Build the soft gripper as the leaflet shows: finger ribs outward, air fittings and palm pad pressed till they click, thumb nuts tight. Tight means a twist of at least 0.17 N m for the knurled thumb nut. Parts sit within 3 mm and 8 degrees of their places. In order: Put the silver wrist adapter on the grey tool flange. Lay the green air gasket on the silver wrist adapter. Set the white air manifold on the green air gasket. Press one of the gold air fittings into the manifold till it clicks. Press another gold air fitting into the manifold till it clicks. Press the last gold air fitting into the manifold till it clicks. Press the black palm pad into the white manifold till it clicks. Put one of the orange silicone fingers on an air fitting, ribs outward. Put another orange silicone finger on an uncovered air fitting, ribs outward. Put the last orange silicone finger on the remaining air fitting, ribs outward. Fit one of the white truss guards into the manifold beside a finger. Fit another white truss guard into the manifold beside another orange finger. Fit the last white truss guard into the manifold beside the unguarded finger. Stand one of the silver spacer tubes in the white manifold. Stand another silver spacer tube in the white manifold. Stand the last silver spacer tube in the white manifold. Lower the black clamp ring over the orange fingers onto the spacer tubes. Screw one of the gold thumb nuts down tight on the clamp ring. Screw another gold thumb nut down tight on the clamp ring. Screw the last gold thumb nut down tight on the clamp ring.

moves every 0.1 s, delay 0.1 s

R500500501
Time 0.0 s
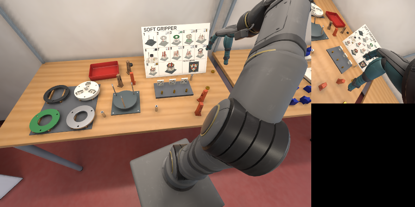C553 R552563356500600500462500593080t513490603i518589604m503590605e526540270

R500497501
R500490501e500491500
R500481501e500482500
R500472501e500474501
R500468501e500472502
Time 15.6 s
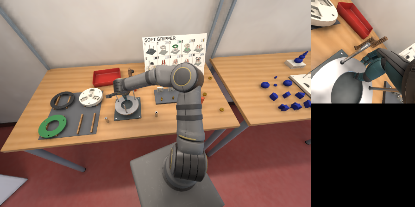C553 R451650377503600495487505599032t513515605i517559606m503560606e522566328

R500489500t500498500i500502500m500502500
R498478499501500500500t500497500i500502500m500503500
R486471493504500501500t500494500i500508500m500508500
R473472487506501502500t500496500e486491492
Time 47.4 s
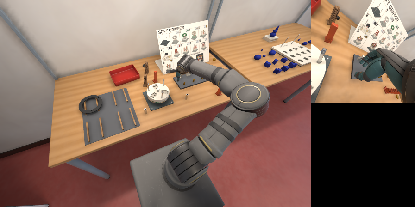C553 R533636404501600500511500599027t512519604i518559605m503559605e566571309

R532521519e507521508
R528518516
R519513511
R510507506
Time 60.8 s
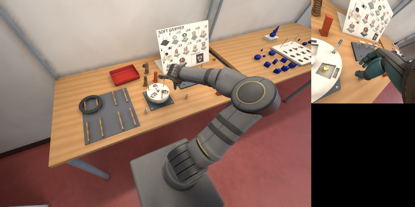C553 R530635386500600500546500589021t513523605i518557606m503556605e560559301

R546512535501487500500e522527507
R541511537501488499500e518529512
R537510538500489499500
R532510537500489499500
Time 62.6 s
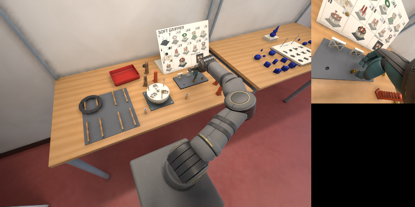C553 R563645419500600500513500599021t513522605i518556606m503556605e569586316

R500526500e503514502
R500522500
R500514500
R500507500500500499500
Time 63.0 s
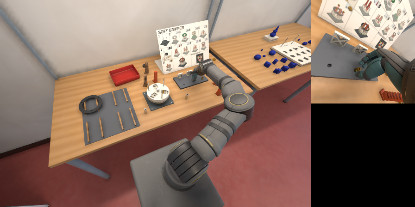C553 R563651419500600500512500599021t513522605i518556606m503556605e570590316

hold
hold
hold
Rt500504500i500496500m500497500
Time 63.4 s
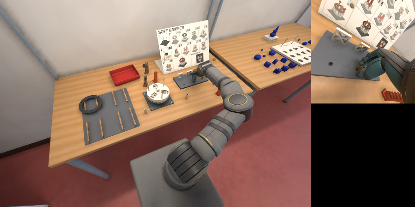C553 R563653419500600500512500599021t513522605i518556606m503556605e570590316

Rt500506500i500494500m500495500
Ri500494500
Rt500506500i500494500m500495500
Rt500505500i500494500m500495500
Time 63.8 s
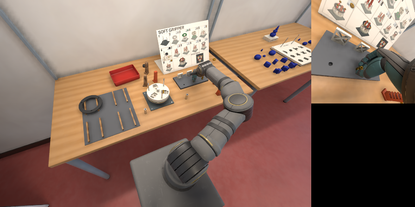C553 R563653419500600500512500599011t513527605i518551606m503552605e570590316

Rt500505500i500494500m500495500
Rt500501500i500498500m500495500
Ri500499499
Rt501508498i500493498m501499499
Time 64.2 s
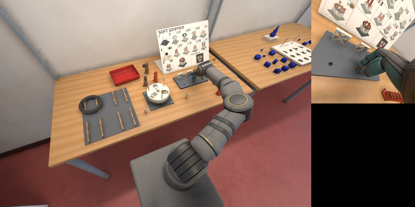C553 R563653419500600500512500599006t513529605i518548606m503547606e570590316

Rt501513495i499490496m501498498
Ri499491497
Rt501512496m500497498
hold
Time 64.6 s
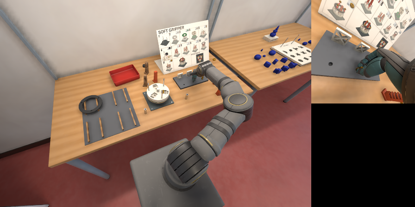C553 R563653419500600500512500599004t512531604i518547606m504548605e570590316

hold
hold
Rt502512496i500491497
R500498500
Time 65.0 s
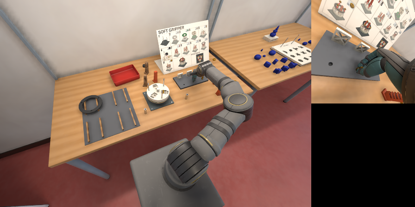C553 R563653419500600500512500599004t512531605i518547606m503548605e570590316

R500488500m500496499
R498477499t502513496m500496498
R489466494500497500500m501495498
R477461487500493500500
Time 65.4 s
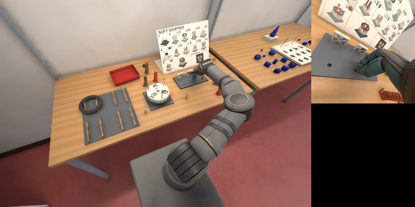C553 R563648419500600500512500599002t513532604i519545606m503548605e569587315

R464460479500489500500i498492497e505477482
R456461473499486500500t502513495m500494497
R450464470499484500500t502514495i498491496
R447466468499482500500
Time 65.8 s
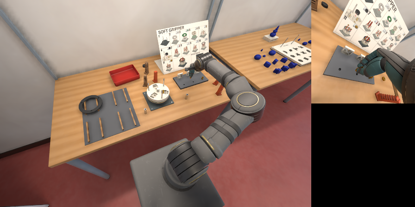C553 R552637413500600500501500600002t513532605i518545606m503548605e570581311

R444469466500482500500e502482481
R442472465500481500500e502486483
R441477464499481501500e502489486
R440482464499480501500e500491490
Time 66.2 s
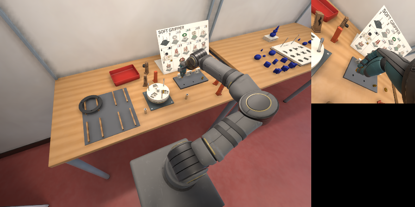C553 R535627402501600501481499598002t512532604i518545605m503548605e571575305

R439487463499480501500e499493493
R438492463499480500500e499495496
R438498463500480500500e498497501
R440505464500481500500e497498504
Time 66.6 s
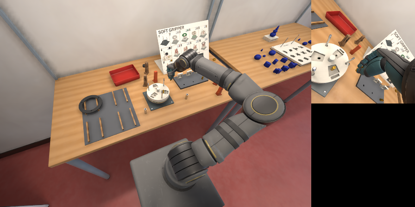C553 R515622390501600500460500592002t512532604i518545605m503548605e571572302

R446516467500483501500
R453526472499485501500
R467534480499489501500
R480535488
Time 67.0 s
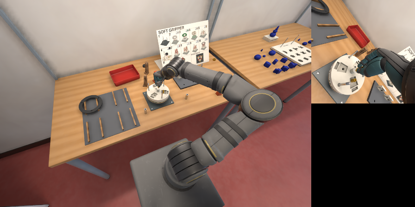C553 R498628380500600501444500583002t512532604i518545605m503548605e570571303

R491526495
R497514498500499500500
hold
hold
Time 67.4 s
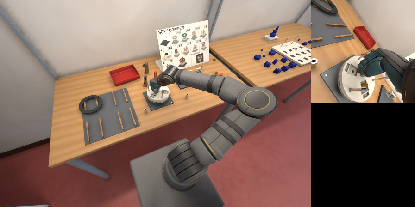C553 R495636378500600500440500580002t512532604i518545605m503548605e568572306

hold
R500500501
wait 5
R500503500501500501500
R499506499503500501500
R499509498503500501500t503514495i499492497m501493497e502502498
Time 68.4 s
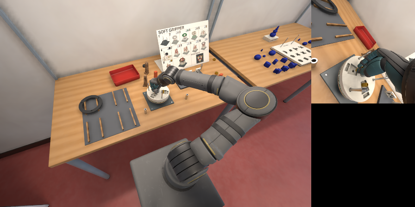C553 R495637378500600501440499580002t512532604i518545605m503548605e569572306

R499509498503500501500
R499509499
R500508500
R500508501
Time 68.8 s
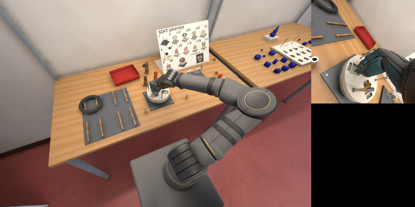C553 R495639377499600504440497580002t513532605i518545606m503548605e569572306

R500507500
hold
hold
hold
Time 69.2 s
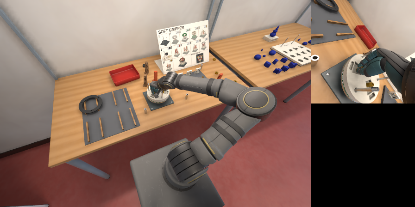C553 R495641377499600504440496580002t513532605i518545606m503548605e569572306

hold
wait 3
Rt501507498i500496499m500496499
R500499501t500499500i500499500m500499500
R500496501499500500500i500501500m500501500
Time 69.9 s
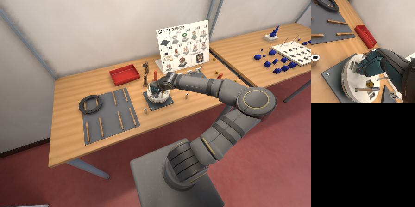C553 R495641377499600504440496580002t513532605i518546606m503548605e569572306

R500493502498500499500t500498500i500502500m500502500
R501490502497500499500t500499500i500503500m500503500
R501489502497500499500t500498500i500503500m500503500
Rt500496499i499507499m501505499
